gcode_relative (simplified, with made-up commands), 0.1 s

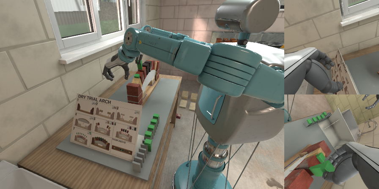R 474 -467 379, 17 -31 -94, 37 90 -23, 25, tips 15 27 124, 21 66 125, 4 67 125. L 579 13 458, -7 -39 -92, -98 19 -1, 50, tips 15 -15 124, 21 -79 125, 4 -79 125. Base. Camera 500 610 709, -3 -86 -50, -100 5 -2

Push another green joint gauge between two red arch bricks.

T1 G91 G1 X-0.2 Y-0.6 Z-1.2 A0.0 B0.0 C0.0 S9.3
